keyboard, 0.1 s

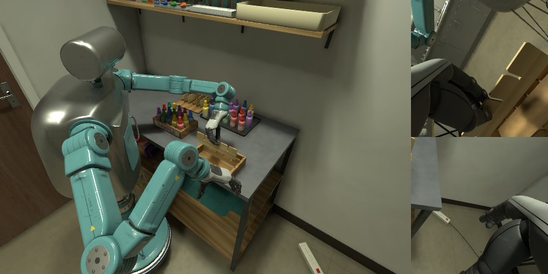R 44 564 425, 0 100 0, 98 0 18, 96, tips 15 -12 123, 21 106 124, 4 106 125. L 54 607 731, 20 95 -22, 63 5 78, 0, tips 15 -39 123, 23 -53 125, 6 -52 125. Base. Camera 752, 1 62 78, 100 -1 0

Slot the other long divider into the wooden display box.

L> a1 f5
